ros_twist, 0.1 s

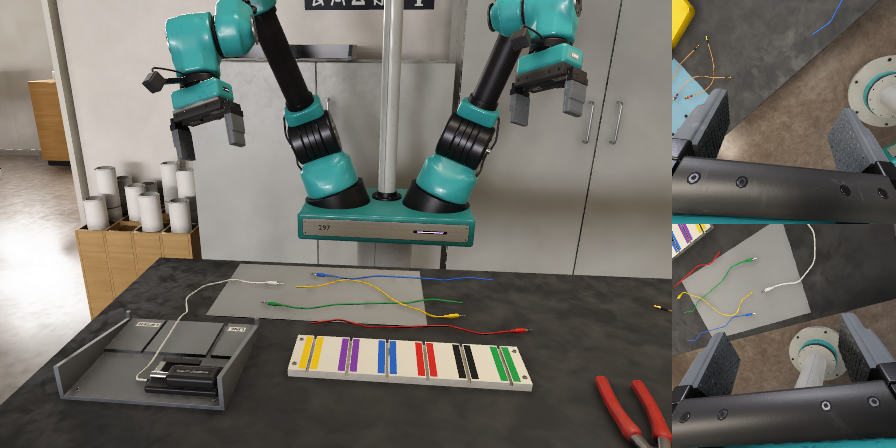R 606 -292 232, 36 22 -91, -16 -94 -29, 94. L 518 274 287, 38 -6 -92, -74 -61 -27, 94. Camera 1425 28 395, -93 -12 -34, -13 99 0

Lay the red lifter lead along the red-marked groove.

right_twist: {linear: {x: 0.000, y: -0.001, z: -0.001}, angular: {x: 0.00, y: 0.00, z: 0.00}}
right_gripper: {position: 0.094}
left_twist: {linear: {x: 0.001, y: 0.001, z: 0.001}, angular: {x: 0.00, y: -0.01, z: 0.00}}
left_gripper: {position: 0.054}
